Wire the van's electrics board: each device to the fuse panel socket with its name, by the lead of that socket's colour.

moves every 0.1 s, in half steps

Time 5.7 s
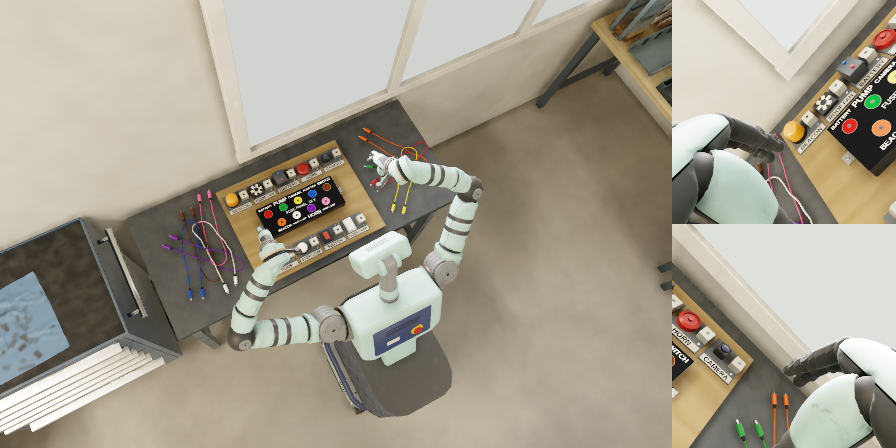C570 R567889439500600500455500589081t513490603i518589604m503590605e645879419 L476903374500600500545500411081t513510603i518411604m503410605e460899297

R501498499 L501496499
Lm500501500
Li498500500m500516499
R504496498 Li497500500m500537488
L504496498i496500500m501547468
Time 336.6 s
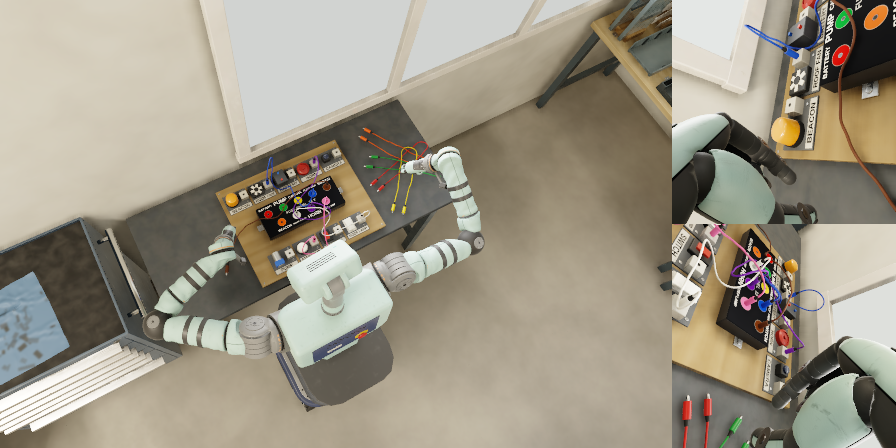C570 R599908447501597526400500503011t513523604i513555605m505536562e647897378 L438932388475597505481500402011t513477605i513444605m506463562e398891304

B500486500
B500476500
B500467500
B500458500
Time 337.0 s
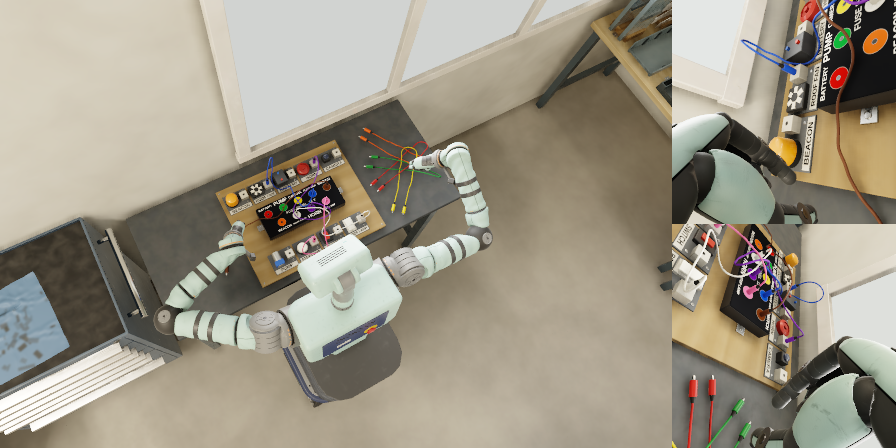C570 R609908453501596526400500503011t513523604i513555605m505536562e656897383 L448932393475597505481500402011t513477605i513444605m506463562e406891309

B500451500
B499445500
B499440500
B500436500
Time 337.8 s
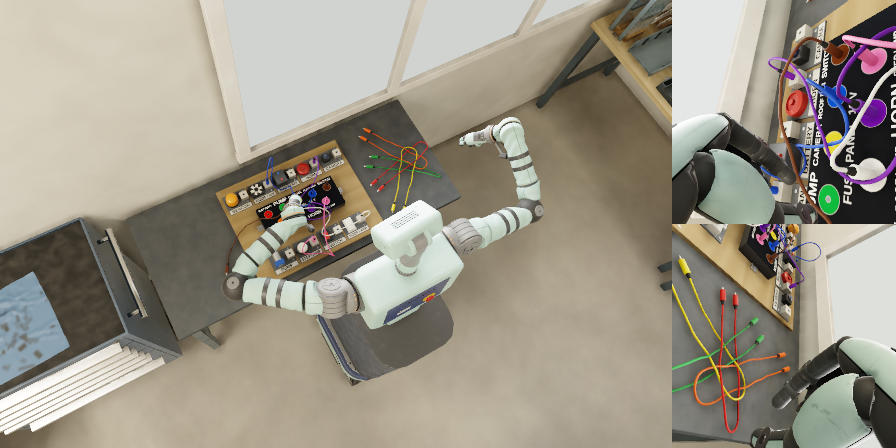C570 R659908480501597526400500503011t513523604i513555605m505536562e703897409 L497932420475597505481500402011t513477605i513444605m506463562e454891335

B499439500
B499445500
B500451500
B500458500
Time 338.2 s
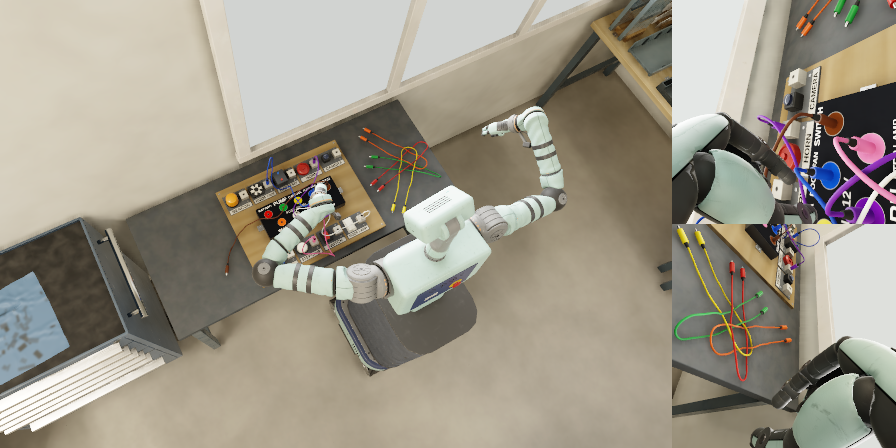C570 R680908491500597526400500503011t513523604i513555605m505536562e725897420 L518932431475597505481500402011t513477605i513444605m506463562e476891346

B500466500
B500475500
B500484500
hold
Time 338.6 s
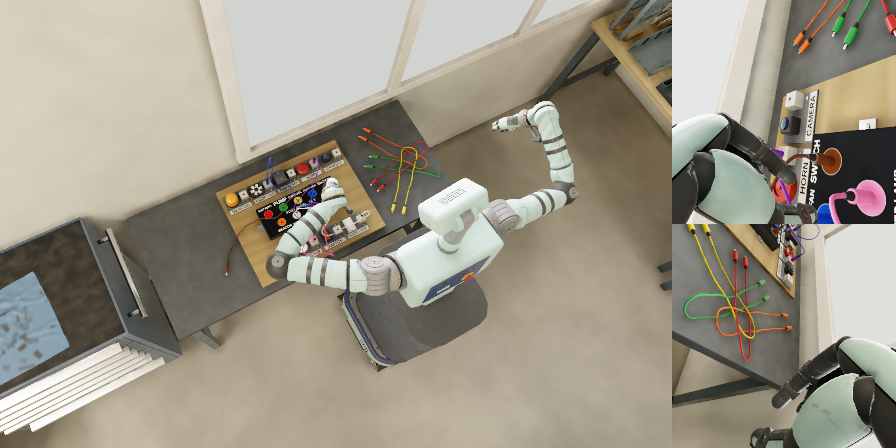C570 R688908496500597526400500503011t513523604i513555605m505536562e736897426 L527932436475597505481500402011t513477605i513444605m506463562e486891352

hold
hold
hold
hold
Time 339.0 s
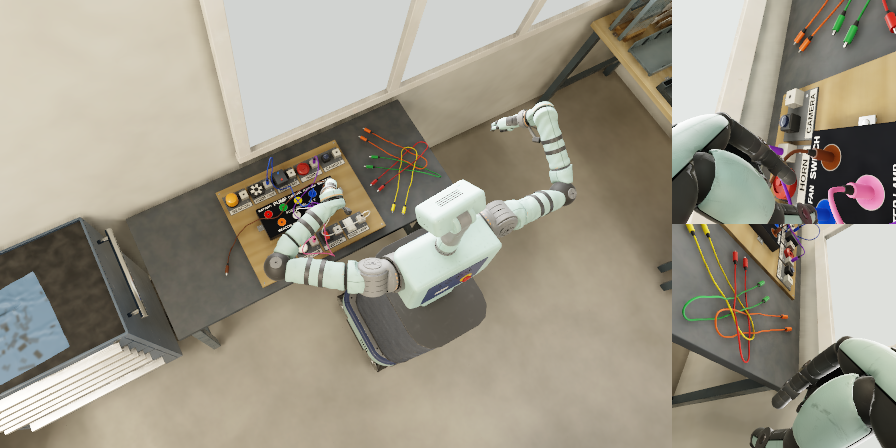C570 R687908495501597526400500503011t513523604i513555605m505536562e736897426 L526932435475597505481500402011t513477605i513444605m506463562e486891352

hold
hold
hold
hold
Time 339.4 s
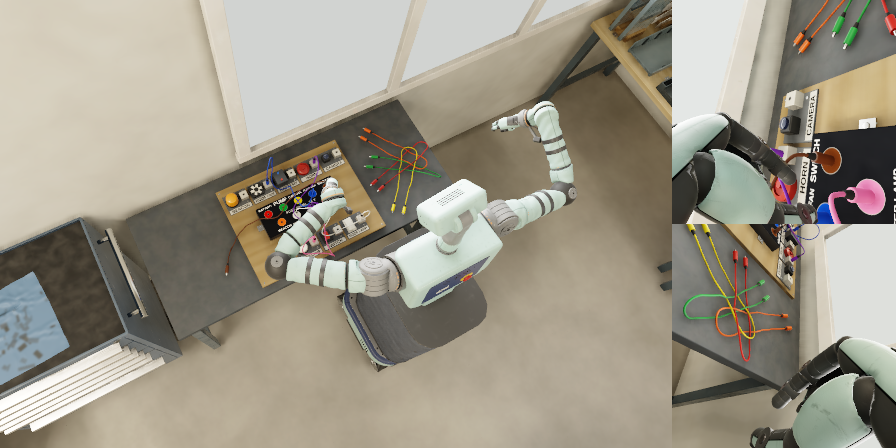C570 R688908495501597526400500503011t513523604i513555605m505536562e736897426 L526932435475597505481500402011t513477605i513444605m506463562e486891352

L499496499500490503500
L502492504502478507500
L503490508501464511500
L506490511498454514500
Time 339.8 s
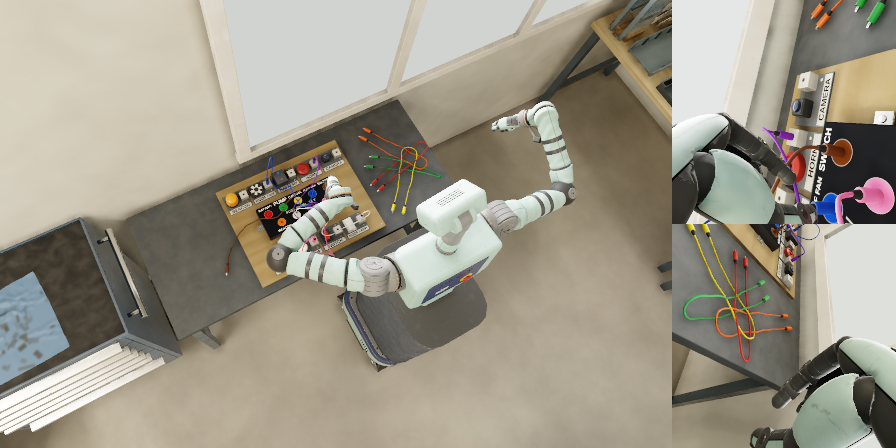C570 R688908495501597526400500503011t513523604i513555605m505536562e736897426 L526931437469595499502499400011t513477605i513444605m506463562e487892359

L505490515498448517500
L502492515498446517500
L504494517495446517500
L502494518494446516500
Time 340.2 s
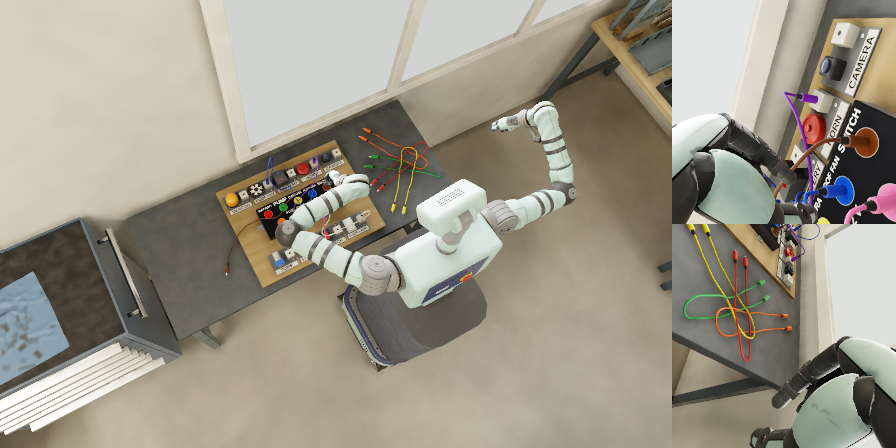C570 R688908495501597526400500503011t513523604i513555605m505536562e736897426 L527930440461590481542499409011t513477605i513444605m506463562e494888378

L502494518492448515500
L502496518491448513500e558412582
L499496518489446515500e572396579
L499496518489444512500e581412571
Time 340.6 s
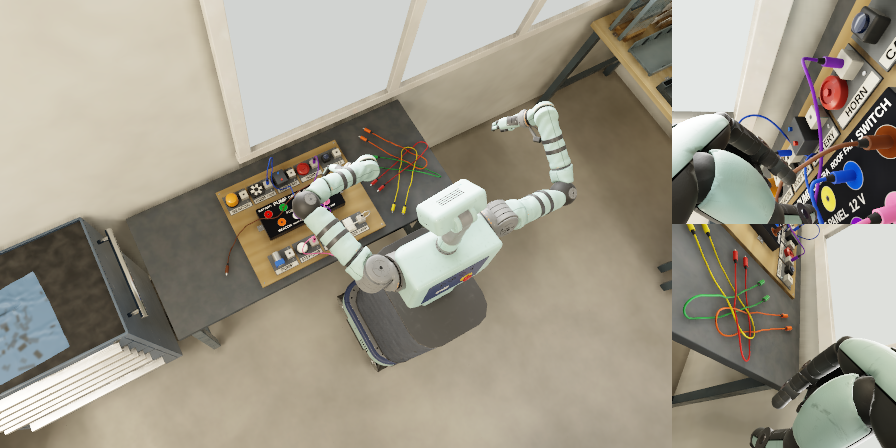C570 R688908495501597526400500503011t513523604i513555605m505536562e736897426 L527930444463583458575500434011t513477605i513444605m506463562e507870396

L499498518488446511500e582444561
L498500517486448509500e583464554
L497504519486448506500e582486550
L495512520486450504500e580512549
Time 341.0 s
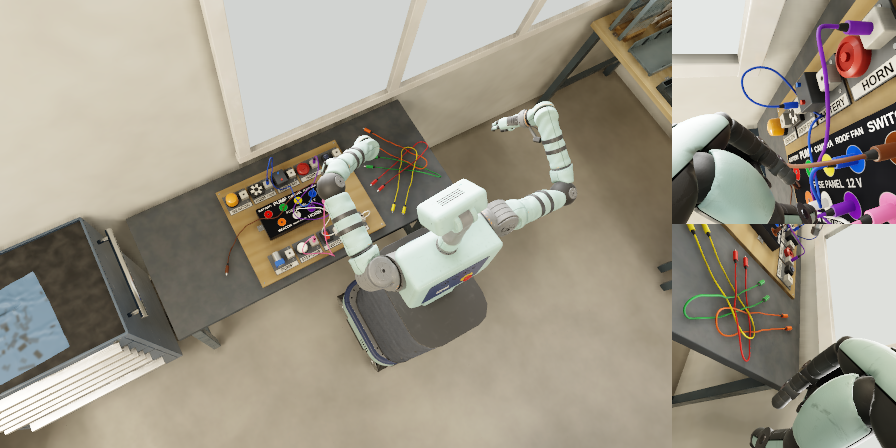C570 R688908495501597526400500503011t513523604i513555605m505536562e736897426 L527931448480575437595500470011t513477605i513444605m506463562e526861409

L500532524492468503500e563538538
L503550527499486501500
L501550514
L499534501
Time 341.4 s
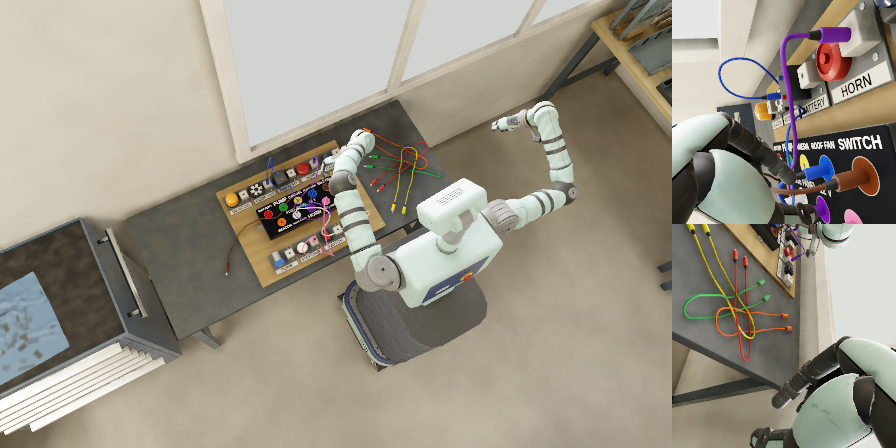C570 R688908496501597526400500503011t513523604i513555605m505536562e736897426 L528941453487573433598500481011t513477605i513444605m506463562e536871415

L498518496
hold
hold
L500498497
L500494497
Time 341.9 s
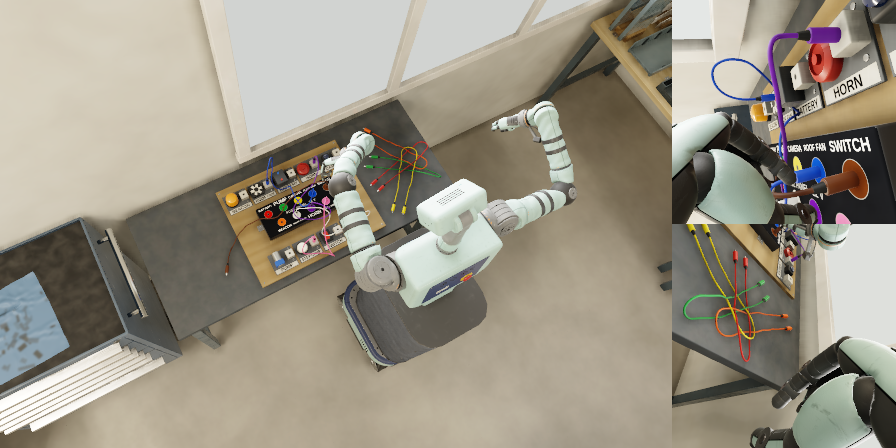C570 R688908495501597526400500503011t513523604i513555605m505536562e736897426 L528942453486574434598500480011t513477605i513444605m506463562e536873415

L498478496
L494458489
L477440469501500499500
L459432444504502498500
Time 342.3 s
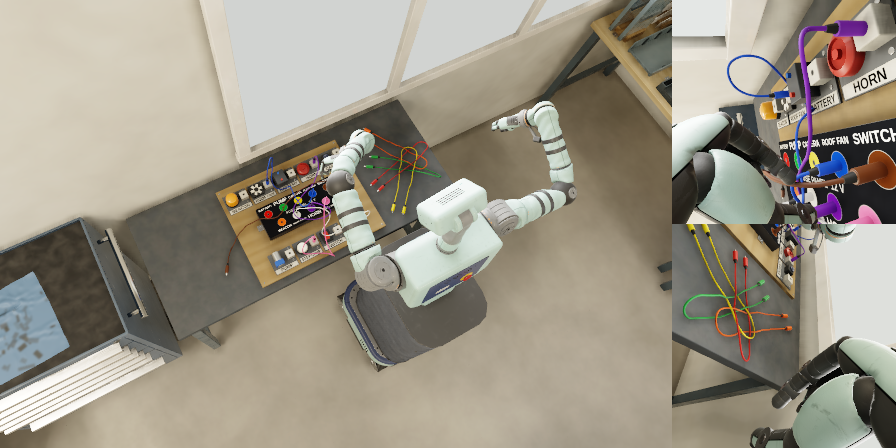C570 R688908496501597526400500503011t513523604i513555605m505536562e736897426 L526934450486574434598500480011t513477605i513444605m506463562e532865412

L445442423508504497500e421430439
L436454412513504498500e408446419
L432464408514504496500
L432470408515506495500
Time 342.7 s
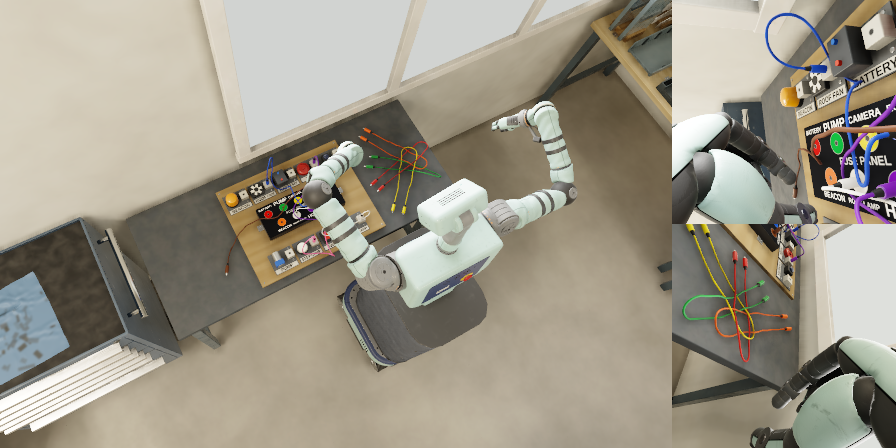C570 R688908495500597526400500503011t513523604i513555605m505536562e736896426 L513924433486580442597500476011t513477605i513444605m506463562e512851395

L433472407515506495500
L433470407515506495500e427490372
L433472407515506495500e435504360
L430472407515506495500
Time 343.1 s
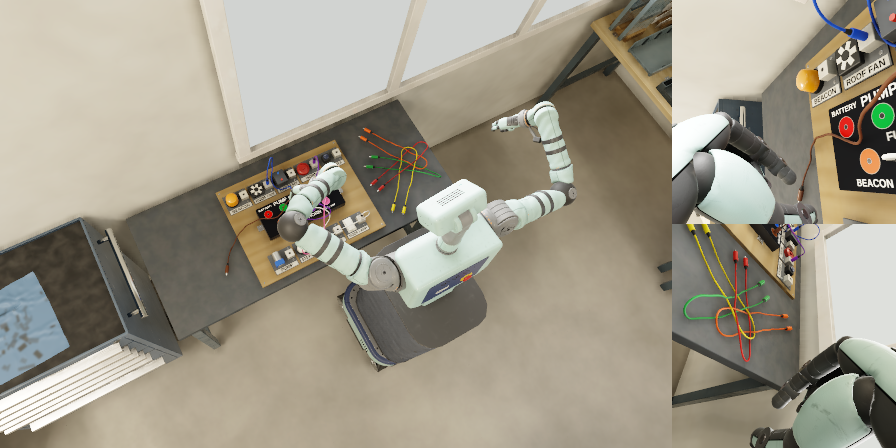C570 R688908495500597526400500503011t513523604i513555605m505536562e736897426 L498919414486588454596500471011t513477605i513444605m506463562e495848366

L430470407515506495500
L432474406515504495500
L433474407515504495500
L435472408514506496500
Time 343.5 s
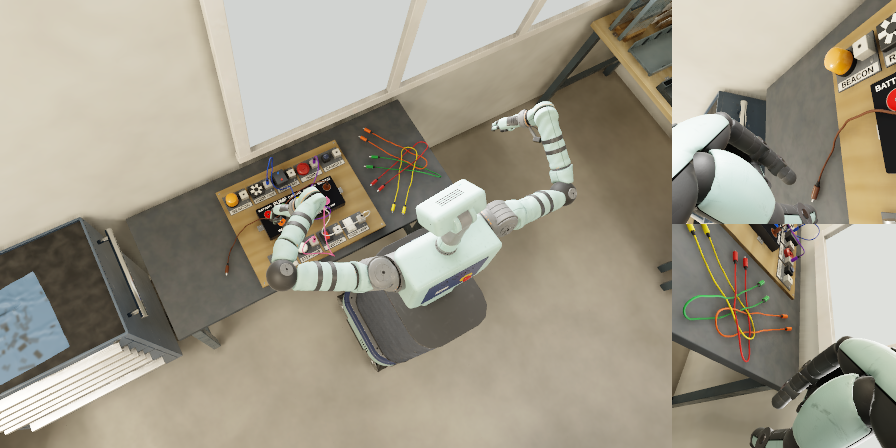C570 R688908495501597526400500503011t513523604i513555605m505536562e736897426 L483913394489593466594499467011t513477605i513444605m506463562e491853331

L439476415514506496500
L445478426513504495500
L461482445508502497500
L476488464503502500500
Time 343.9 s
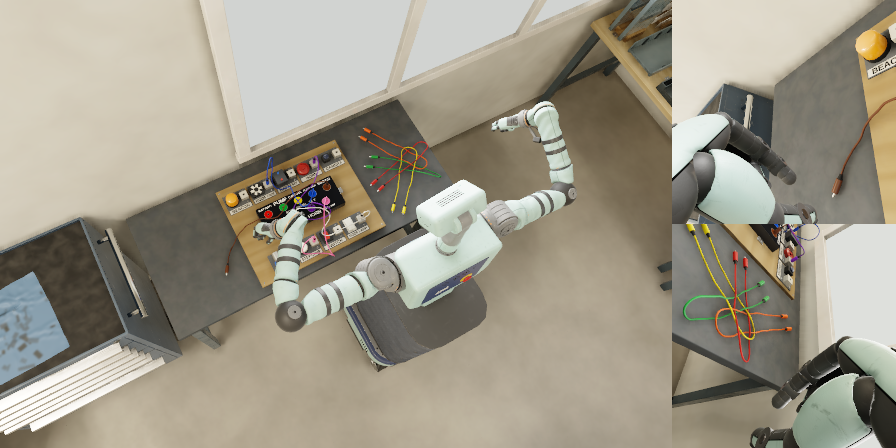C570 R688908495501597526400500503011t513523604i513555605m505536562e736897426 L471909379491596475593499463011t513477605i513444605m506463562e499859306

L486494482
L497496494500500500500
L501498499
hold
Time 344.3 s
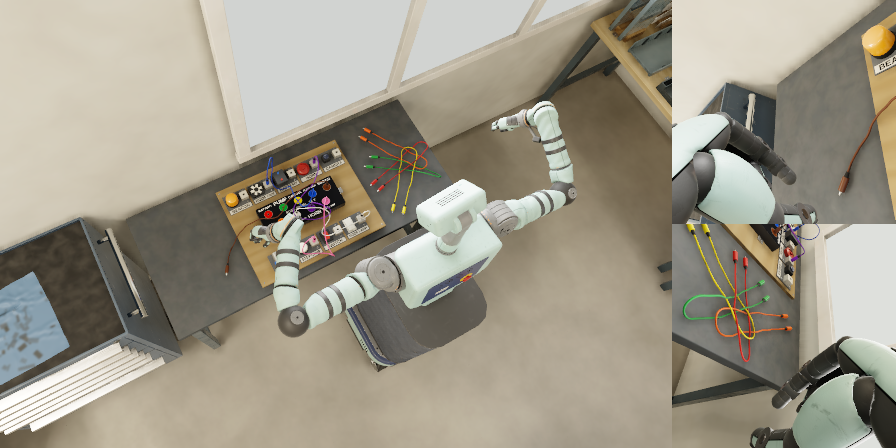C570 R688908495501597526400500503011t513523604i513555605m505536562e736897426 L469909377491596475593500463011t513477605i513444605m506463562e500860304

hold
B500506500
B500517500
B500530500
